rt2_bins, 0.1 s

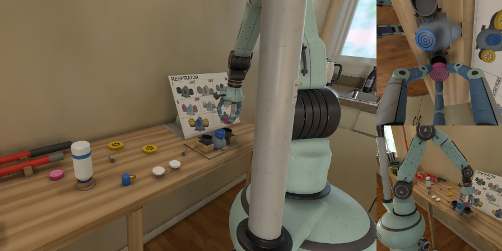R 330 -235 117, 3 -3 -100, 77 -64 4, 33, tips 0 -24 146, 21 12 146, -22 12 145. Base. Camera -208 497 438, 68 -62 -38, -65 -76 8

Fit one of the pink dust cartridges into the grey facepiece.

0 128 129 121 128 128 128 222 128 128 128 128 128 128 128 128 128 128 128 128
